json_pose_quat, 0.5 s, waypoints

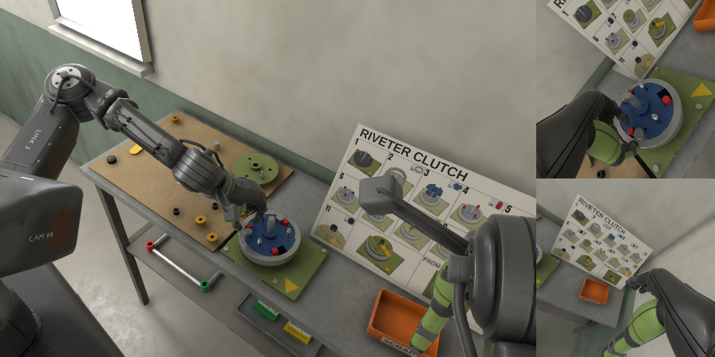R 357 -340 382, 0 0 -100, 100 0 0, 96, tips 15 -12 123, 21 106 124, 4 106 125, -13 107 122, -28 104 102. L 453 39 93, 0 0 -100, -96 27 0, 17, tips 15 -25 124, 16 -68 125, 7 -44 66, -10 -42 59, -22 -41 53. Base. Camera 79 -305 736, 56 44 -70, 67 -74 7
{"right": {"position": [0.357, -0.340, 0.382], "rotation": [0.002, -0.707, -0.707, 0.000], "gripper": 0.096, "thumb": [0.015, -0.012, 0.123], "index": [0.021, 0.106, 0.124], "middle": [0.004, 0.106, 0.125], "ring": [-0.013, 0.107, 0.122], "little": [-0.028, 0.104, 0.102]}, "left": {"position": [0.453, 0.039, 0.093], "rotation": [0.001, 0.604, -0.797, -0.001], "gripper": 0.017, "thumb": [0.015, -0.025, 0.124], "index": [0.016, -0.068, 0.125], "middle": [0.007, -0.044, 0.066], "ring": [-0.010, -0.042, 0.059], "little": [-0.022, -0.041, 0.053]}, "base": [0.000, 0.000, 0.000]}

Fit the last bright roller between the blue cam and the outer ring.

{"right": {"position": [0.357, -0.338, 0.382]}, "left": {"position": [0.546, 0.207, 0.083], "rotation": [-0.001, 0.518, -0.855, -0.003], "thumb": [0.015, -0.024, 0.124], "index": [0.016, -0.070, 0.125], "middle": [0.007, -0.044, 0.075], "ring": [-0.010, -0.040, 0.066], "little": [-0.021, -0.040, 0.059]}}
